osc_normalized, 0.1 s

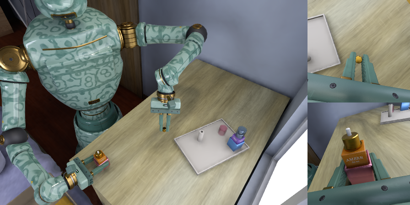R 496 -54 799, -31 93 -21, 95 31 0, 46. L 532 212 904, 36 -20 -91, -49 -87 0, 14. Base. Camera 951 -37 1542, -63 30 -71, 43 90 0

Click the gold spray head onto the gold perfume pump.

[0.000, 0.000, 0.000, 0.000, 0.000, 0.000, 0.32, -0.024, -0.144, -0.003, -0.001, -0.006, -0.052, 0.99, 0.000, 0.000, 0.000]
